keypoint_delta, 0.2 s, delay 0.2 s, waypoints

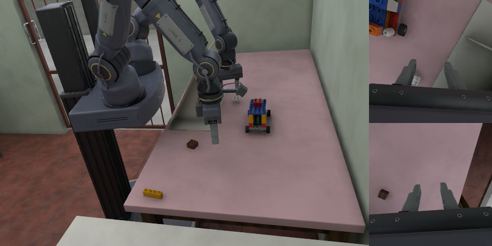R 22 505 773, 0 100 0, -5 0 -100, 36. L 117 580 1208, 0 100 0, -100 0 -5, 53. Base. Camera 1417, -7 50 86, 99 14 0

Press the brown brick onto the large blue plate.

R501501500500500499500500499 L501500500499501501500501500 B476561403
